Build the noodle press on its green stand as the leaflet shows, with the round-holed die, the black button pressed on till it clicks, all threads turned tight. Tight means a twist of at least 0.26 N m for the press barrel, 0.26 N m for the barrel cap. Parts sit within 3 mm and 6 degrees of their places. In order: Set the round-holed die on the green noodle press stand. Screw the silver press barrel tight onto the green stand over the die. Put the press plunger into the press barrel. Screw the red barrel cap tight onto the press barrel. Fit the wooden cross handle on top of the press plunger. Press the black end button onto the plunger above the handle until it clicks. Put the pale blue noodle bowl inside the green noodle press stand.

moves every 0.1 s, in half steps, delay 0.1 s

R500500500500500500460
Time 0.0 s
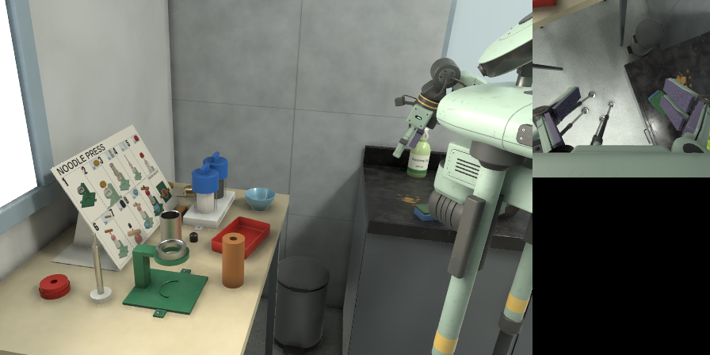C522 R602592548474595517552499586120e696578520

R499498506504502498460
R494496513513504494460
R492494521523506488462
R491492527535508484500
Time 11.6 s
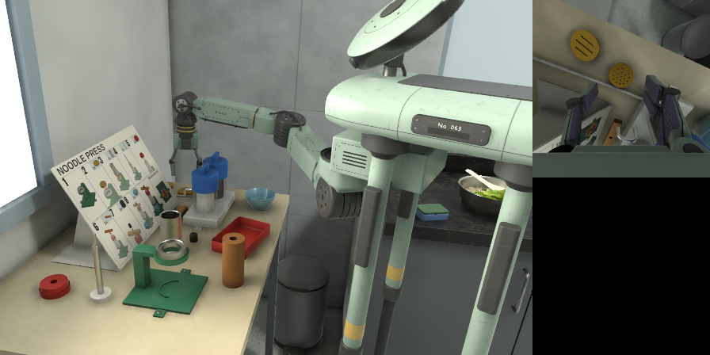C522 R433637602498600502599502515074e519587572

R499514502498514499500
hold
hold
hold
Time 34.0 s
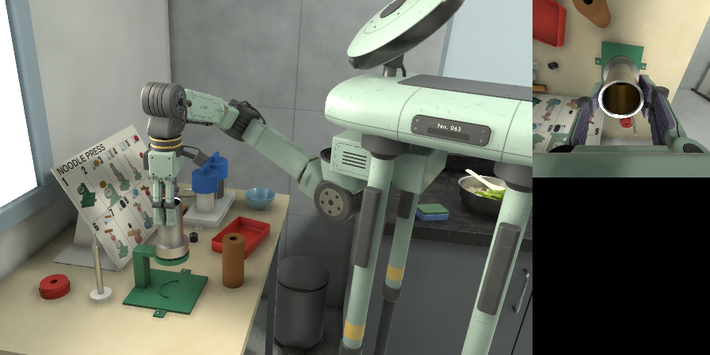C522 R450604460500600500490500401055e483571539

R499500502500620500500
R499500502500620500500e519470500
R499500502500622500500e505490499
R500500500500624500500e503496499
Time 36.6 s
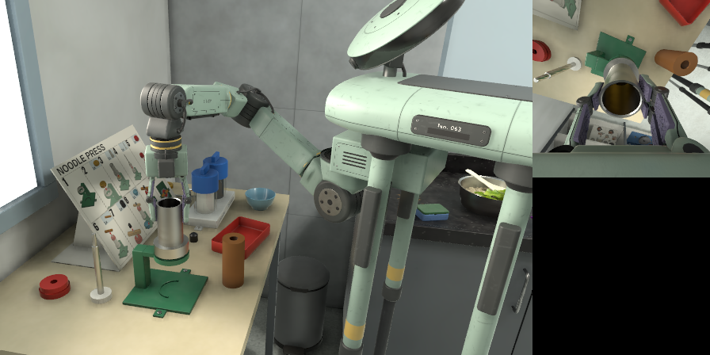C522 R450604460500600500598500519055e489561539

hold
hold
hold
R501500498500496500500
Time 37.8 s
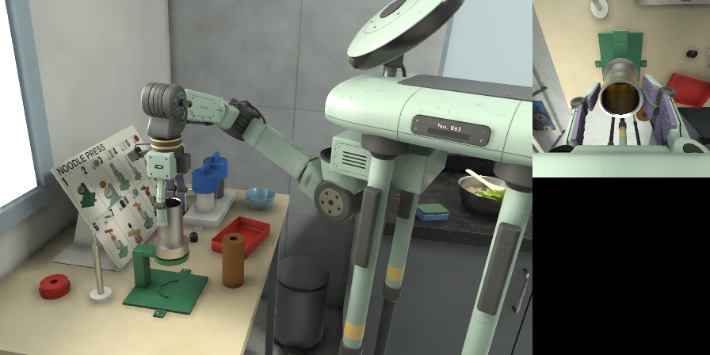C522 R450604460500600500507500600066e483571539

R500500500500380500500e500500500
R500500500500380500500e500502500
R500500500500378500500e500502500
R500500500500376500500e500500500
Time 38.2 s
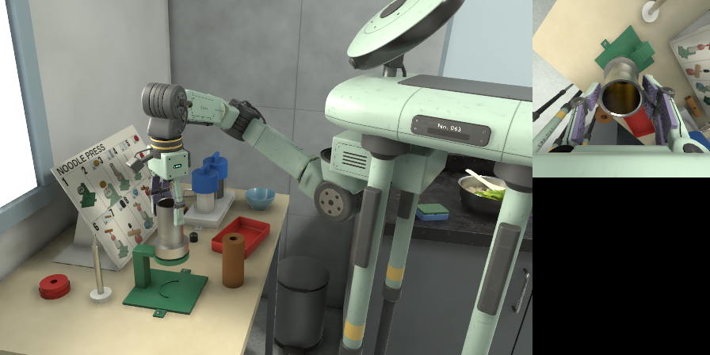C522 R450604460500600500427500569066e483572539

R500500500500376500500e502496501
R500500500500378500500e502498501
R500500500500378500500e500502500
R500500500500380500500e500500500
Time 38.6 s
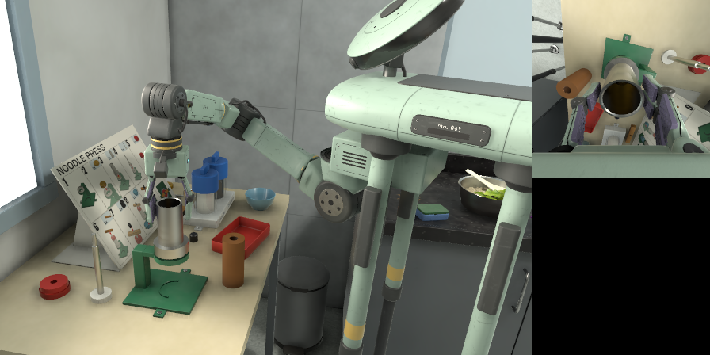C522 R450604460500600500401500486066e483571539

R500500500500376500500e500500500
R500500500500376500500e502498501
R500500500500376500500e500498500
R500498500500380500479e498502499
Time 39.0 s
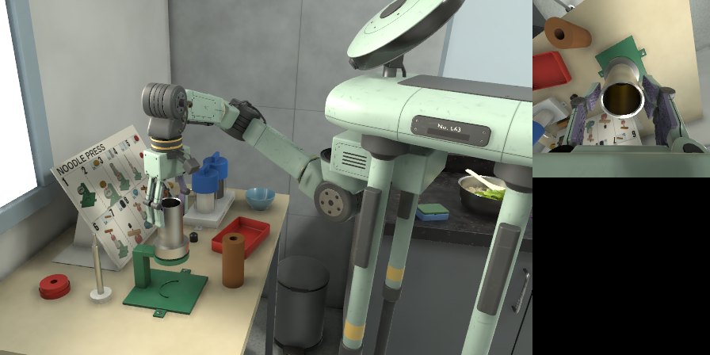C522 R450604460500600500448500414066e483571539

R500500500500416500500
R500500500500462500500
hold
R500500500
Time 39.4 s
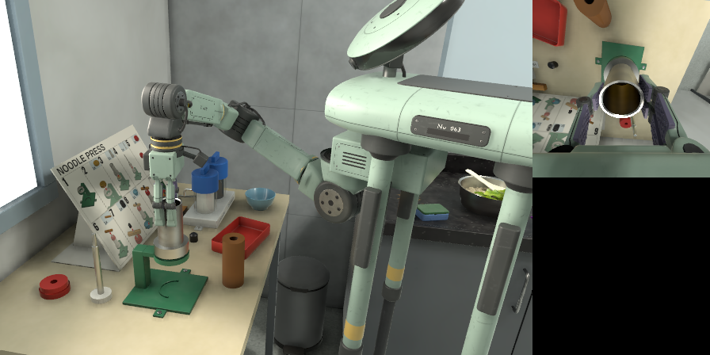C522 R450604460500600500495500400055e482573539

hold
hold
hold
R500500500500504500500
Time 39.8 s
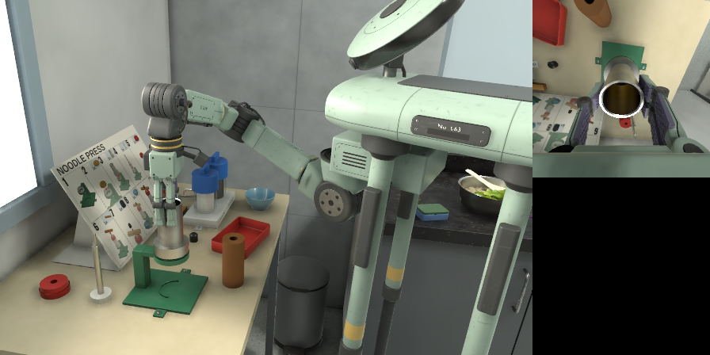C522 R450604460500600500495500400055e482573539

R500500500500540500500
R500500500500588500500
R500500500500616500500
R500500500500620500500e527456502
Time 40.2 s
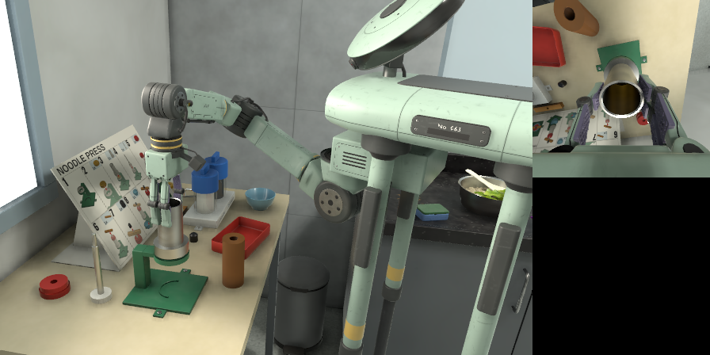C522 R450604460500600500455500411055e484569540

R500500500500620500500e516472500
R500500500500624500500e505490499
R500500500500626500500e503496499
R500500500500624500500e500500500
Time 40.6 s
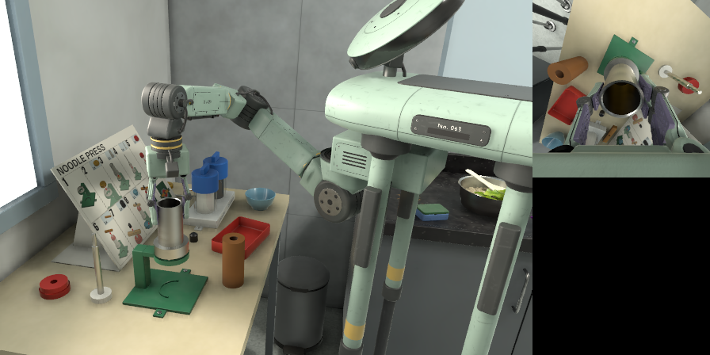C522 R450604460500600500402500478055e488563540

R499500502500624500500e497504501
R499500502500624500500e497504501
R501500503500624500500e500500500
R502500501500624500500e498502499
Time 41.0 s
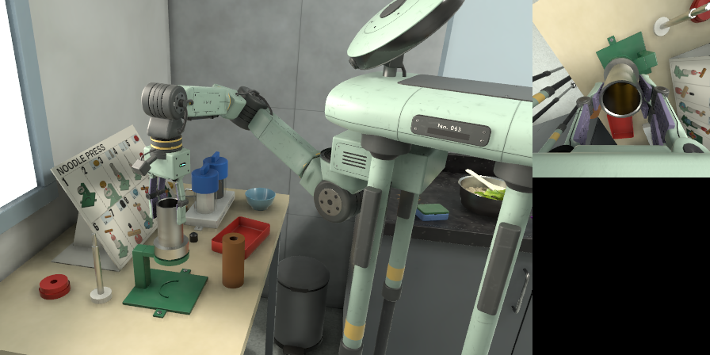C522 R450604460500600500422500562055e488563540

R502500501500624500500e497504501
R502500501500622500500e503496499
R502500501500624500500e502498501
R502500501500624500500e502500501
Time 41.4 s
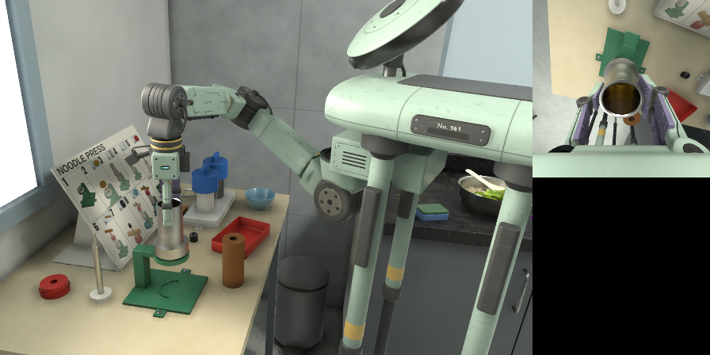C522 R450604460499600500500500600055e488563540

R502500501498622499500e502498501
R502500501498624499500e499504502
R502500501498624499500e503496502
R502500501500620500500e503498502
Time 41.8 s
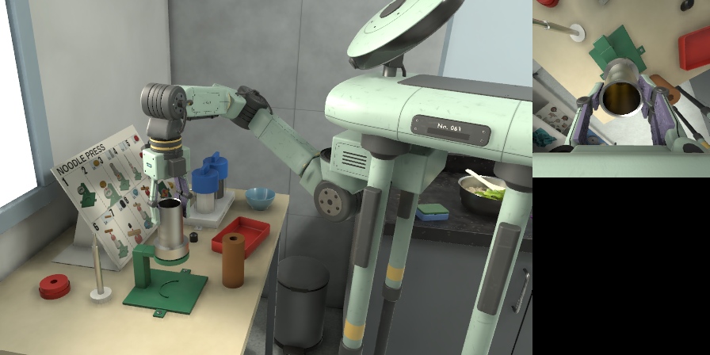C522 R450604460500600501570500571055e488563539

R502500501500582500500
R502500501500536500500
hold
hold
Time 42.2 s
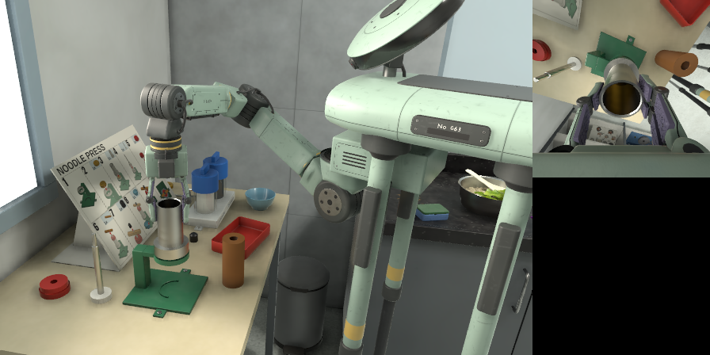C522 R450604460500600500598500519055e489562539

R503500499500500500511
hold
hold
hold
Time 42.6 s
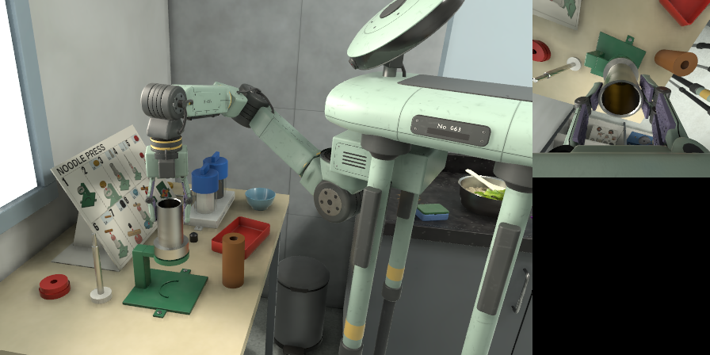C522 R450604460500600500598500519061e489561539

hold
hold
R500500500500482500500
R498500499500440500500e480532502
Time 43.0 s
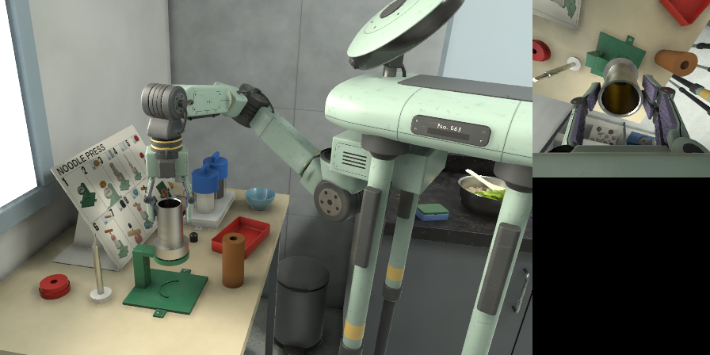C522 R450604460500600500598500520066e489561539

R498500499500402500500
R497500501500390500500
R500500500500386500500e482532499
R500500500500386500500e489520498
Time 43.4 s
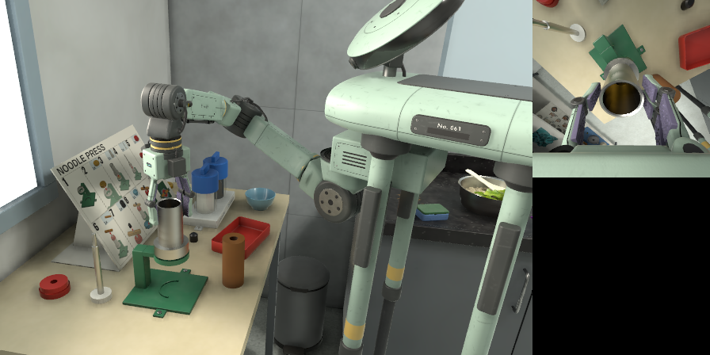C522 R450604460500600500563500578066e484569539

R500500500500386500500e496508500
R500500500500388500500e497504498
R500500500500386500500e502496501
R500500500500386500500e500500500
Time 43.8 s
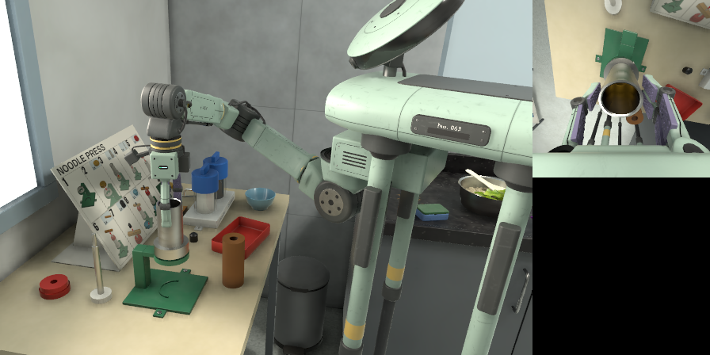C522 R450604460500600500485500599066e482572539

R500500500500386500500e503496502
R501500498500386500500e503496502
R500500500500384500500e500500500
R500500500500386500500e499504502
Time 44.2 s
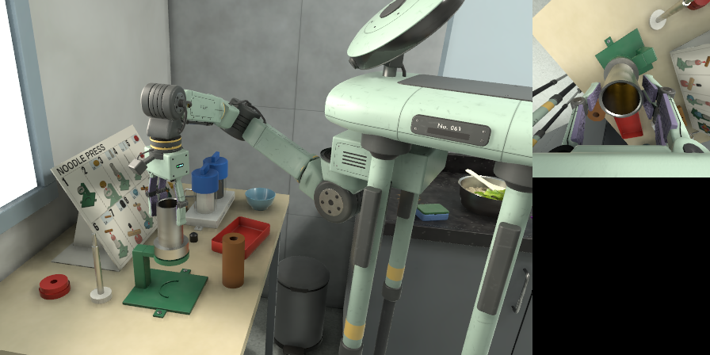C522 R450604460500600500416500555066e483571539

R500500500500388500500e497506501
R500500500500386500500e502498501
R500500500500386500500e502500501
R500500500500386500500e503498502
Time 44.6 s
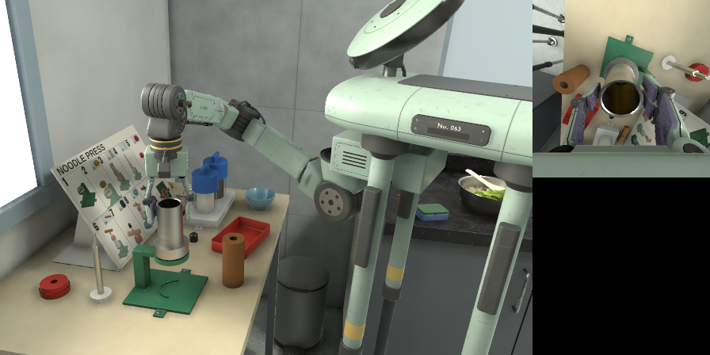C522 R450604460500600500403500476066e482572539

R500500500500384500500e503496502
R500500500500386500500e501500503
R500500500500386500500e497504501
R500500500500386500500e497506501
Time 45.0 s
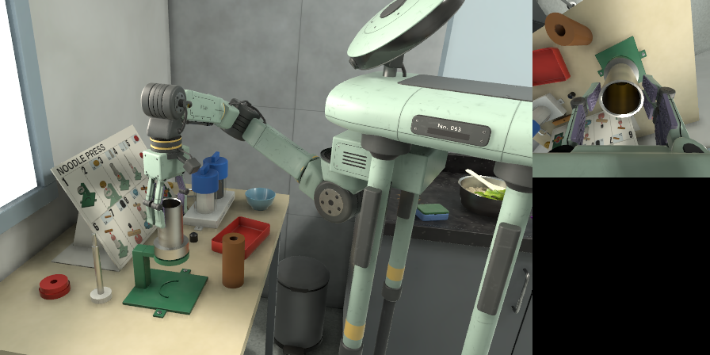C522 R450604460500600500453500412066e483571539

R500500500500404500479e500502500
R500500500500446500500
hold
hold
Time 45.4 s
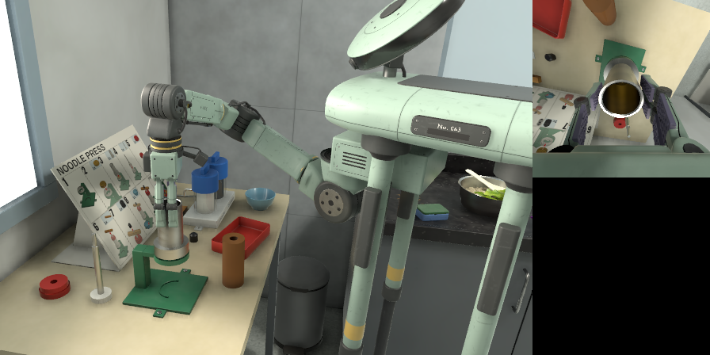C522 R450604460500600500506500400056e482572539

hold
hold
hold
hold
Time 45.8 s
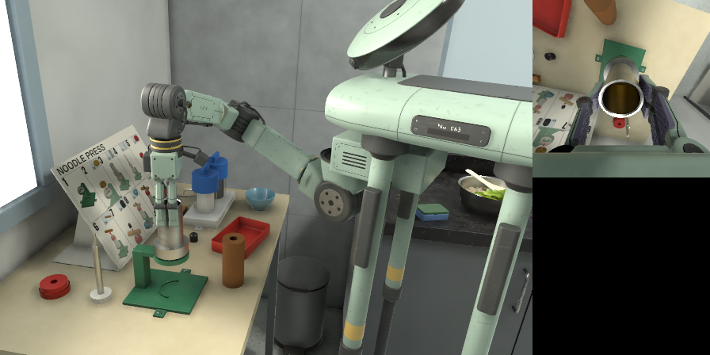C522 R450604460500600500506500400055e482572539

R500500500500518500500
R500500500500564500500
R500500500500604500500
R500500500500622500500e534442502
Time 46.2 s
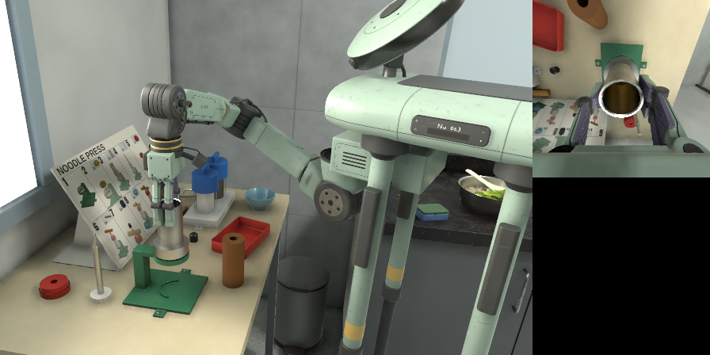C522 R450604460500600500477500403055e484570539

R500500500500624500500e521464501
R500500500502622501500e507488500
R500500500500624500500e503496499
R500500500500622500500e498502499
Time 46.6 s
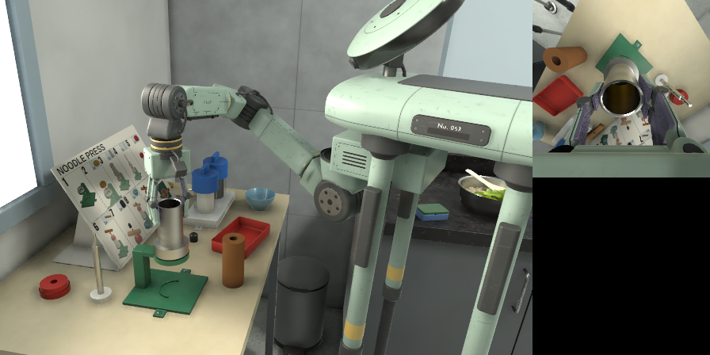C522 R450604460500600500409500458055e488563540

R500500500500624500500e496506500
R500500500500624500500e498502499
R500500500500622500500e500500500
R500500500500624500500e500498500
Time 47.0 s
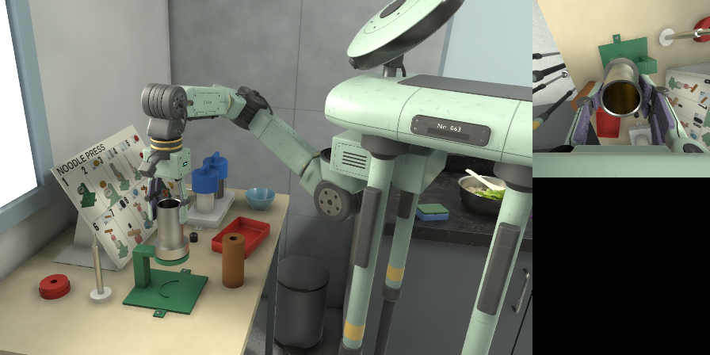C522 R450605460500600500406500534055e488563540

R500500500500622500500e503494499
R500500500500622500500e500500500
R500500500500624500500e497506501
R500500500500624500500e500500500
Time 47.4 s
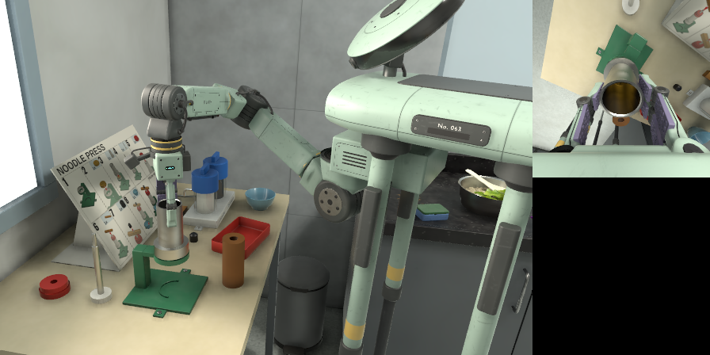C522 R450605460500600500478500598055e488563540

R500500500500622500500e500500500
R500500500500624500500e497506501
R500500500500618500500e502500501
R500500500500598500500e497504501
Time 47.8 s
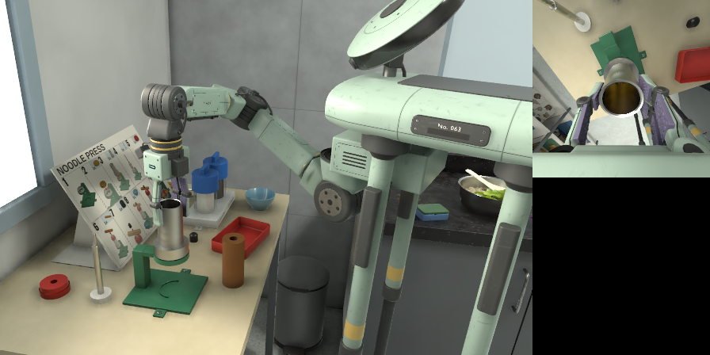C522 R450605460500600500562500579055e487563540

R500500500500582500500e499502502
R500500500500560500500
R500500500500542500500
R500500500500522500500
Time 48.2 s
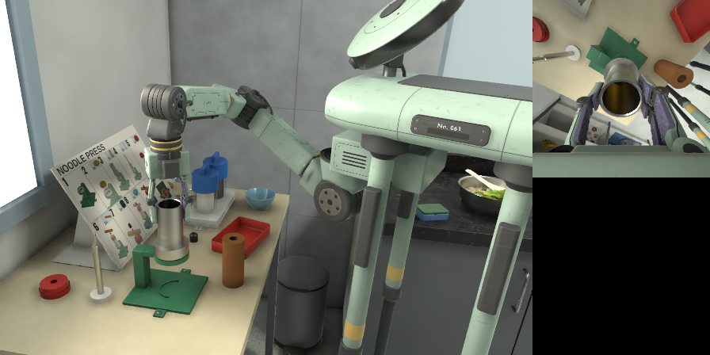C522 R450605460500600500593500537055e488563539

R500500500500510500500
hold
hold
R500500500500502500511
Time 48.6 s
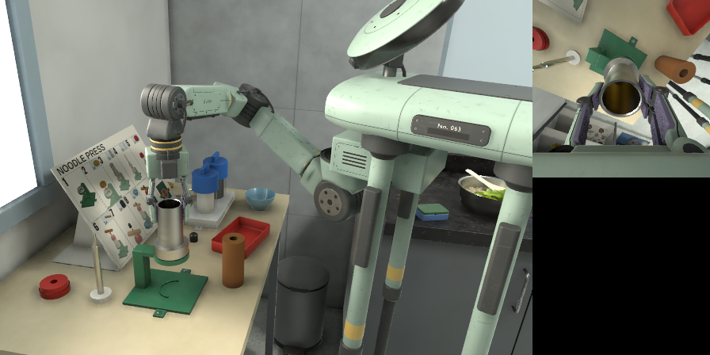C522 R450605460500600500595500531055e489561539

hold
hold
hold
hold
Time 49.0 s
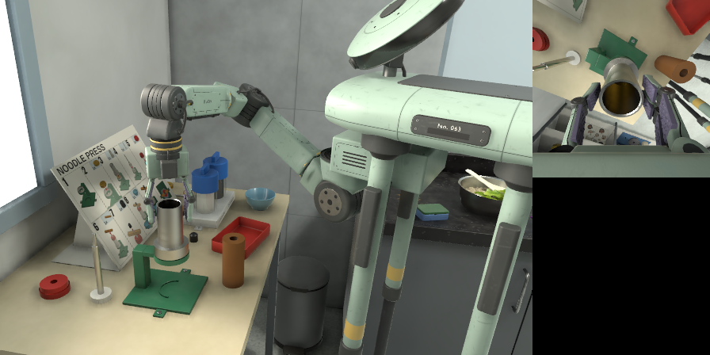C522 R450605460500600500595500531066e489561539

hold
R500492500
R500472500
R497448498498496503500
R485422493497486510500
